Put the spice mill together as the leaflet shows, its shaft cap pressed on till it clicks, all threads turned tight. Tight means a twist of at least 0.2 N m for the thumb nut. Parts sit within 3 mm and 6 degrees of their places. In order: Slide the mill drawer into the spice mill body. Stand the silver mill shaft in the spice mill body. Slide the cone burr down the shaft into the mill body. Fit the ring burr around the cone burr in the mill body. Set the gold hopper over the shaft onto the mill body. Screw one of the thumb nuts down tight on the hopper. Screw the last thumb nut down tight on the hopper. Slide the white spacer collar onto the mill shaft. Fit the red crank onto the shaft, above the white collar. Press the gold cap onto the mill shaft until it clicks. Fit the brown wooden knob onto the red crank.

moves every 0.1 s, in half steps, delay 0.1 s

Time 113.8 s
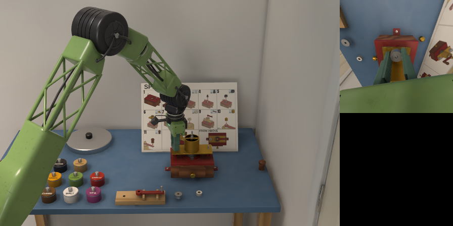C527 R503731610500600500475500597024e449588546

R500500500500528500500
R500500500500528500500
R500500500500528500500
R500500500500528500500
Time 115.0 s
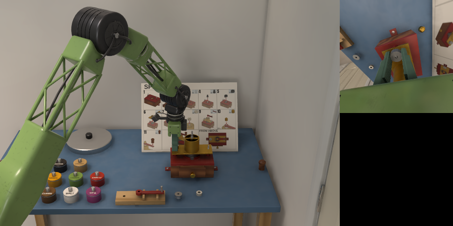C527 R503731610500600500515500599024e449588546

R500500500500580500500
R500500500500580500500
R500500500500578500500
R500500500500562500500
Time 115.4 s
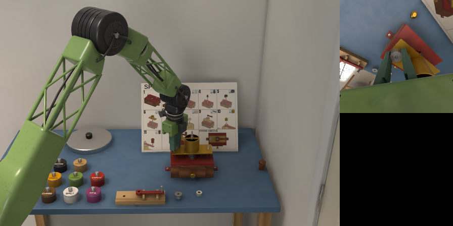C527 R503731610500600500565500576024e449588546

R500500500500542500500
R500500500500532500500
R500500500500530500500
R500500500500530500500
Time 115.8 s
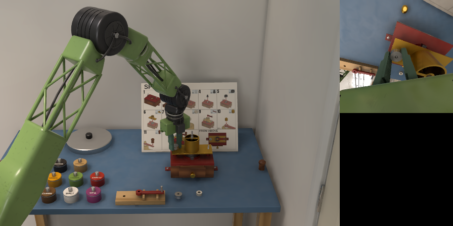C527 R503731610500600500584500555026e449588546

R500500500500528500500
R500500500500518500500
hold
hold
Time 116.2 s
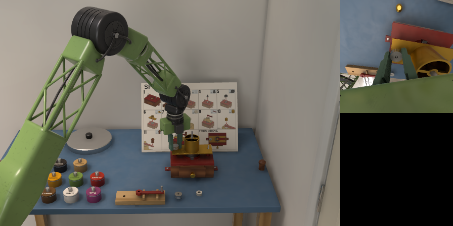C527 R503731610500600500591500542026e449588546

R500500500500502500510
R500500500500502500509
hold
hold
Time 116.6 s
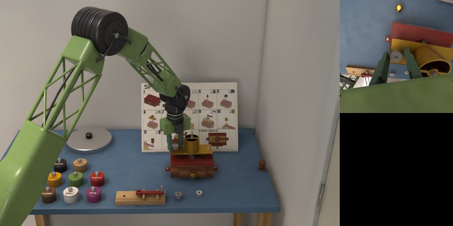C527 R503731610500600500591500541035e449588546

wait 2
R500470500500500500503
R500438498500496500500
R499414488500480500500
R502418480500460500500
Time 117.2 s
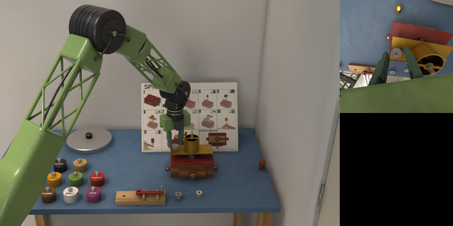C527 R503722610500600500590500544038e445583541

R503446472500444500500
R500482466500434500500
R502510464498430500500
R502520464498428500500
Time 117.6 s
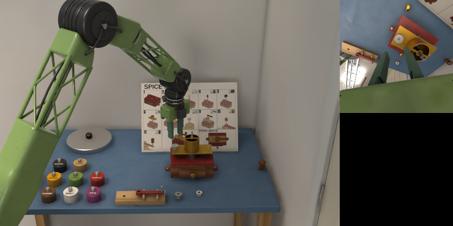C527 R503713605500600500569499573038e443578536

R502526464500428500500
R502528464500428500500
R502528464500428500500
R502530464498428500500
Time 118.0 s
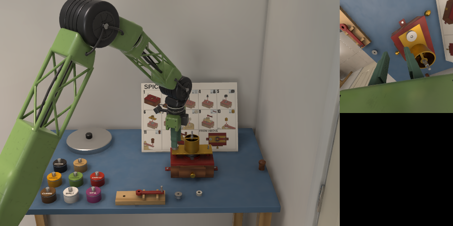C527 R503718597500600500523500597038e445578533

R502528464498428500500
R500526464500428500500
R500528464500428500500
R502528464500428500500
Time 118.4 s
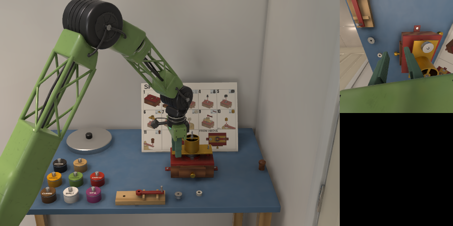C527 R504724589500600500470500595038e447578531

R502528464500428500500
R502528464500428500500
R500528464498428500500
R502528464498430500500
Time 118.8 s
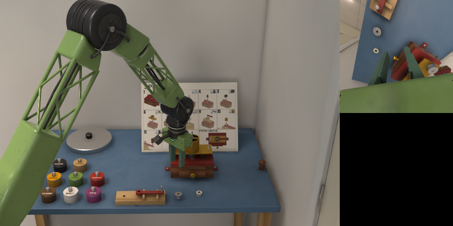C527 R504730581500600500426500567038e450578529

R502528464500430500500
R502526464500428500500
R500528464500428500500
R502528464500428500500
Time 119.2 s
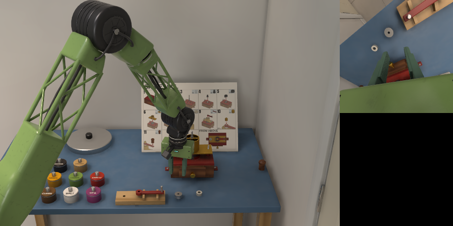C527 R505736573500600500402500521038e453580527

R502530466500432500500
R501530470500438500500
R499530476500454500500
R501528486500472500500
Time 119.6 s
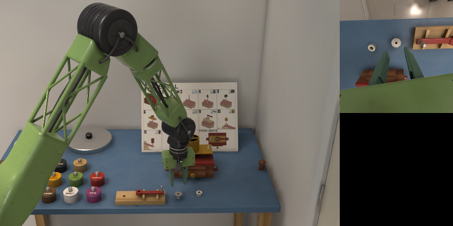C527 R505742566500600500404500471038e457581526

R501518494500486500500
hold
hold
hold
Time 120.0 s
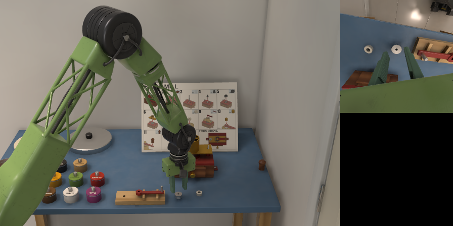C527 R505746564500600500409500458038e460583527

R500520500
R500538500
R500542502498502500500
R500528500
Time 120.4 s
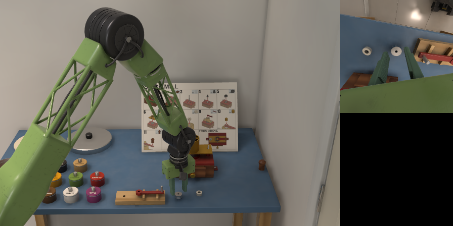C527 R505750564500600500409500459038e462585528

R500514500
hold
hold
R500500500500500500462
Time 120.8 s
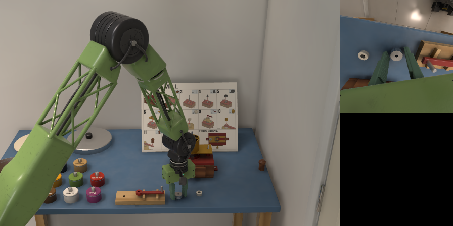C527 R505754564500600500409500459038e464588530

hold
hold
hold
hold
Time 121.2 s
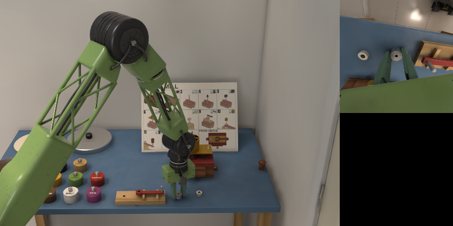C527 R505754564500600500409500459026e464588530

hold
hold
hold
R507478513500488500500
R517452526500474500500
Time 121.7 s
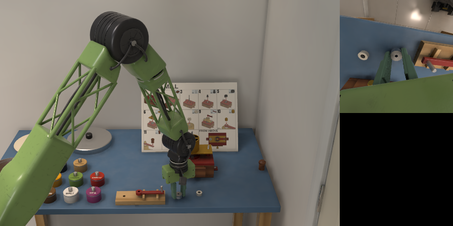C527 R505754564500600500409500459026e464588530

R528432541500456500500
R538426554500444500500
R543426562500436500500
R543424564502434500500
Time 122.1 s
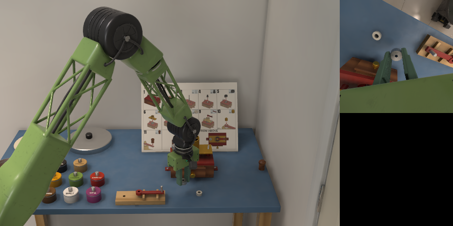C527 R512739574500600499428499430026e458584529

R543424564502434500500
R543424564500436498500
R543426564500436498500
R543426564500434500500
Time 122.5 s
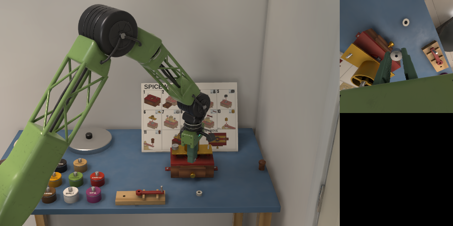C527 R520725586500600500464500407026e457583530

R545430564502432500500
R543440566502432500500
R543464566500434500500
R541496564500436500500
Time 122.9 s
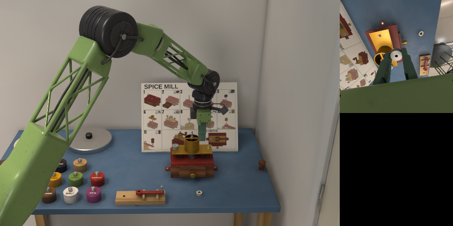C527 R529710600500600500512500401026e457585533

R533538547500452500500
R519566526502472500500
R509568511502488500500
R502550504
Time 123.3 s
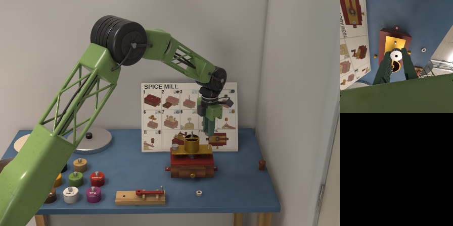C527 R535716610500600500546500411026e463594541

R500524500
hold
hold
hold
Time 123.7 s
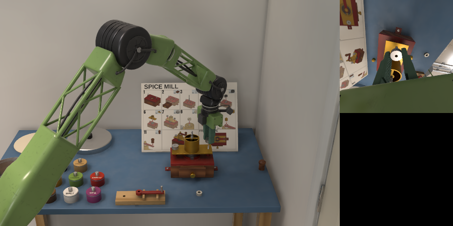C527 R536722611500600500547500412026e465597543

R500502500
R498504500
R498508500
R500510500
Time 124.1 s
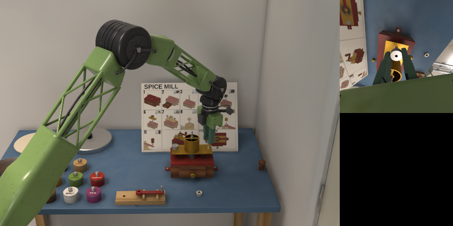C527 R536723611500600500547500412026e465597543

R500510500
R500508500
R500508500
R500510500
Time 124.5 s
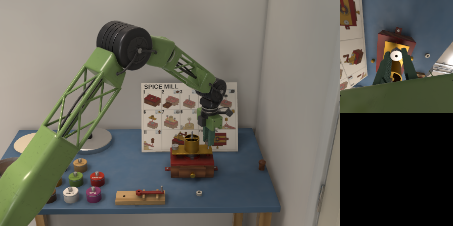C527 R536725611500600500547500412026e466598544

R500510500
R500510500
R500510500
R500510500
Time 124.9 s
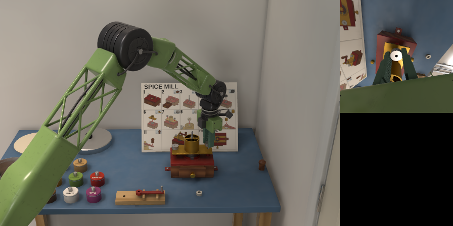C527 R536727611500600500547500412026e466599544

R500510500
hold
R500500500
hold
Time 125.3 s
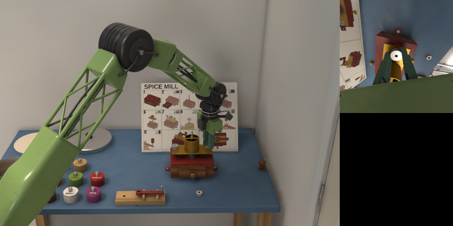C527 R536729610500600500547500412026e467600545

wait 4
R500500500500504500500
R498500500500532500500
R498500500500564500500
R500500500500582500500
R500500500500584500500
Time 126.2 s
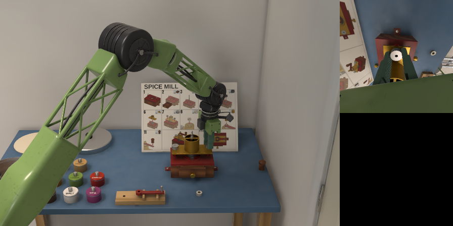C527 R536729610500600500526500403026e467599545

R500500500500584500500
R498500500500584500500
R498500500500584500500
R498500500500584500500
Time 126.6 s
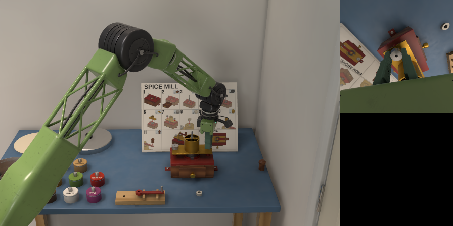C527 R536729610500600500458500409026e467599545

R500500500500584500500
R500500500500584500500
R500500500500584500500
R498500502500582500500
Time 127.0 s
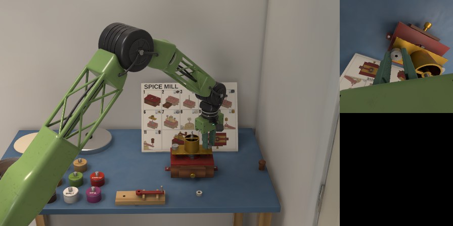C527 R536729610500600500417500444026e467600545

R498500502500582500500
R500500500500584500500
R500500500500584500500
R500500500500584500500
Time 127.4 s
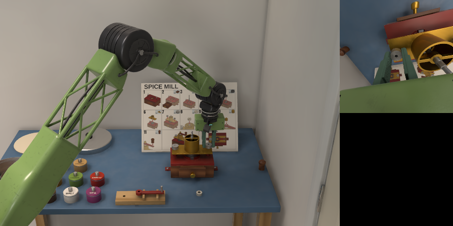C527 R536729610500600500400500510026e467600545

R498500502502584500500
R498500502502584500500
R498500500500584500500
R500500500500584500500
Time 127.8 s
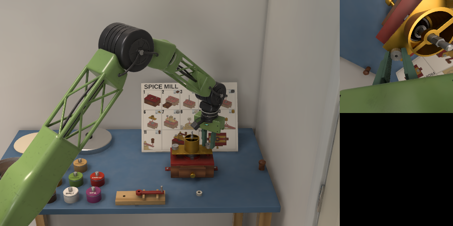C527 R536729610500600500420500560026e467600545

R500500500500584500500
R498500500500582500500
R498500502500582500500
R498500502500584500500
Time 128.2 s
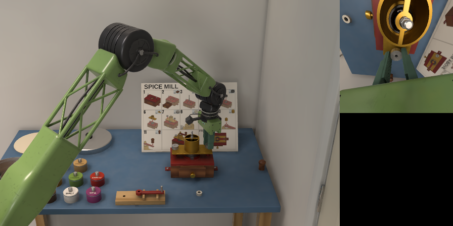C527 R536729610500600500476500597026e467600545

R500500500502584500500
R500500500502584500500
R500500500500584500500
R498500502500584500500
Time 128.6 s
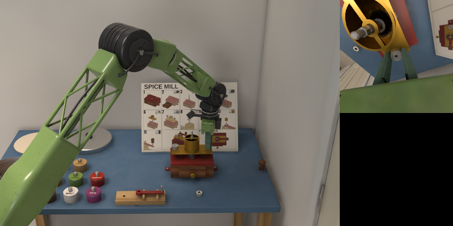C527 R536729610500600500529500596026e467600545

R498500502502584500500
R498500502502584500500
R500500500500584500500
R500500500500582500500
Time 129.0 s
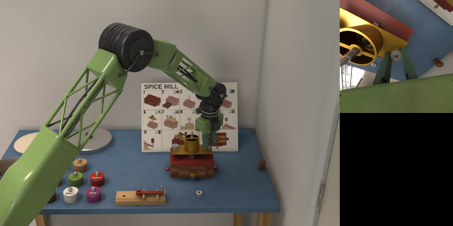C527 R536729610500600500584500554026e467600545

R500500500502582500500
R498500502500584500500
R498500502500584500500
R498500502500584500500
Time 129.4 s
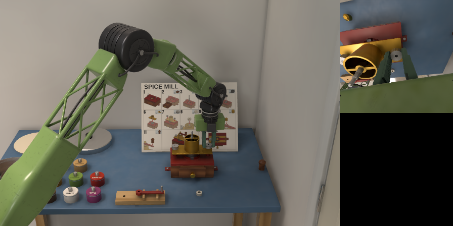C527 R536729610500600500600500504026e467600545

R500500500500584500500
R500500500502574500500
R500500500500542500500
R498500502500514500500
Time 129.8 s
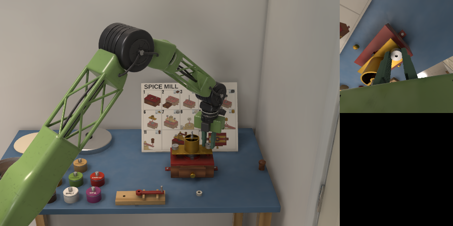C527 R536729610500600500583500444026e467600545

hold
hold
R500500500
hold
R500500500500500500500
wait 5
R500500500500500500510
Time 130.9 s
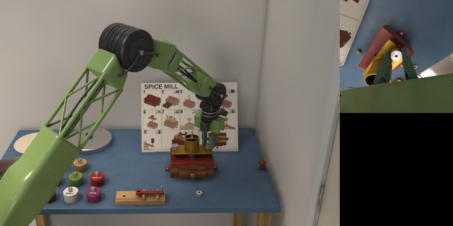C527 R536729610500600500581500442026e467600545

R500500500500500500507
hold
hold
R500500500500498500500
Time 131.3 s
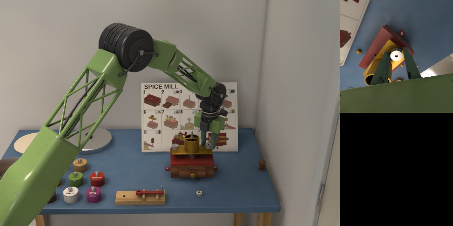C527 R536729610500600500581500442033e467600545

R500500500500472500500
R500500500500442500500
R500500500500426500500
R500500500500420500500
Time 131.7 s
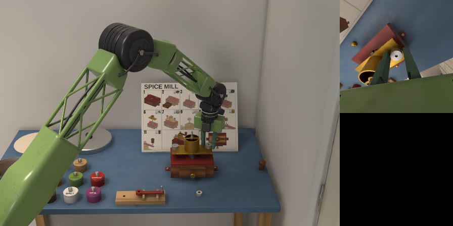C527 R536729610500600500594500466033e467600545

R500500500500418500500
R500500500500418500500
R500500500500418500500
R500500500500418500500
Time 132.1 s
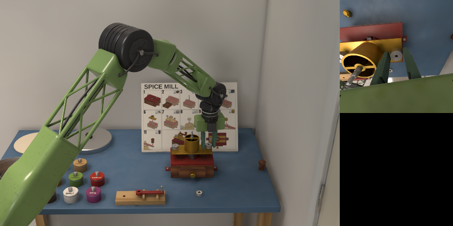C527 R536729610500600500597500526033e467600545

R500500500500418500500
R500500500500418500500
R500500500500418500500
R500502500500418500500
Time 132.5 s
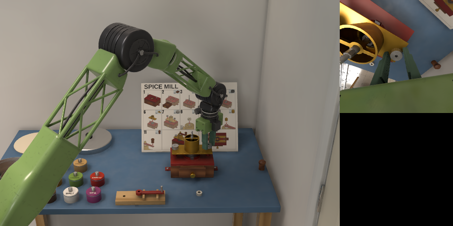C527 R536729610500600500565500576033e467600545

R500502500500418500500
R500500500500418500500
R500498500500418500500
R500500500500418500500
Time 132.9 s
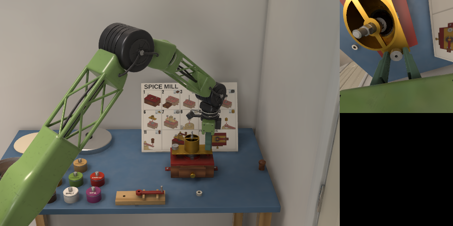C527 R536729610500600500510500599033e467600545

R500500500500418500500
R500500500500418500500
R500500500500418500500
R500500500500418500500
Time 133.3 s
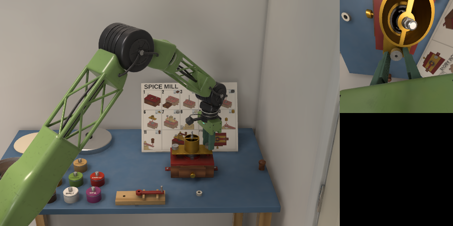C527 R536729610500600500452500587033e467600545

R500500500500418500500
R500500500500418500500
R500500500500418500500
R500500500500418498500
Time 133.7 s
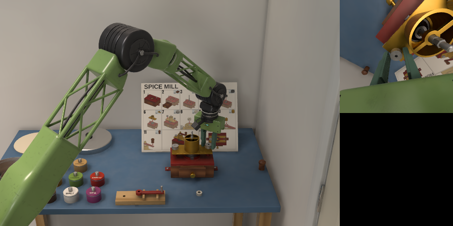C527 R536729611500600500410500544033e467600545

R500500500500418498500
R500500500500418500500
R500500500500418500500
R500500500500420500500
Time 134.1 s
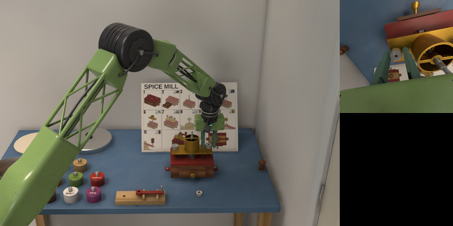C527 R536729610500600500401500485033e467600545

R500500500498420500500
R500502500498418500500
R500500500500418500500
R500500500500418500500
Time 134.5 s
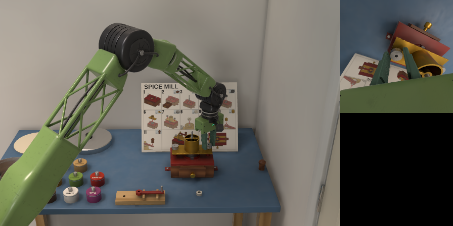C527 R536729611500600500427500432033e467600545

R500500500500418500500
R500500500500418500500
R500500500500418500500
R500500500500418500500
